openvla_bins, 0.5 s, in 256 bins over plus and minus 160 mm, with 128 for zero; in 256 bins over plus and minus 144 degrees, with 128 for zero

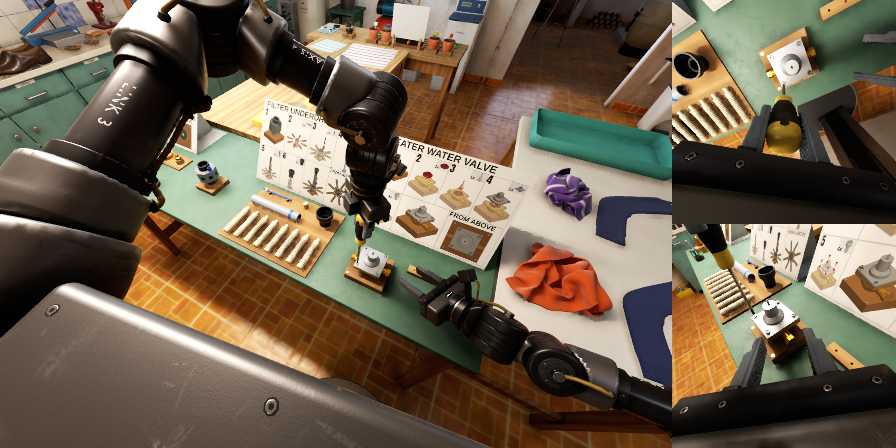R 189 132 625, -50 -33 80, 83 -43 34, 46. L 62 7 589, 1 62 79, 40 72 -57, 33. Base. Camera 706, 0 -62 -79

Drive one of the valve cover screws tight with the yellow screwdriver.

128 128 128 128 128 128 108 126 127 128 128 93 83 1 128 128 128
